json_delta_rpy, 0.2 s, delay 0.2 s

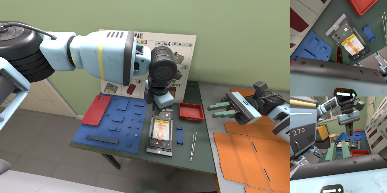R 477 -191 112, -32 95 0, 95 32 0, 20. L 481 9 70, 0 0 -100, -84 -54 -1, 10. Base. Head 9 49. Camera 222 12 442, 65 10 -75, 15 -99 0

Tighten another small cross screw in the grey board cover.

{"left": {"position": {"x": 0.1, "y": 0.0, "z": 0.7}, "rotation": {"roll": 0.0, "pitch": -0.1, "yaw": 20.5}, "grip": 0.00}}
